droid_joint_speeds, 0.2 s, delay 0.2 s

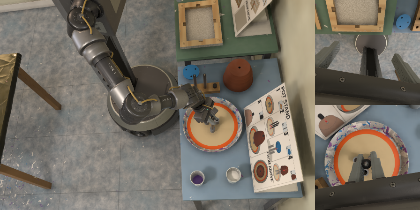R joints 65 48 -99 89 -40 -37 -51, 586 -383 146, 46 -11 -88, -19 -98 2, 15. L joints 108 21 -97 138 -77 11 -152, 361 139 414, 0 0 -100, 0 -100 0, 110. Torso joints 909. Camera 660 -912 1549, -23 36 -90, 97 21 -16

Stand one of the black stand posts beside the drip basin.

[-0.02, -0.02, -0.01, -0.03, 0.01, -0.02, -0.01, 1.00, 0.00, 0.00, 0.00, 0.00, 0.00, 0.00, 0.00, 0.00, 0.000]
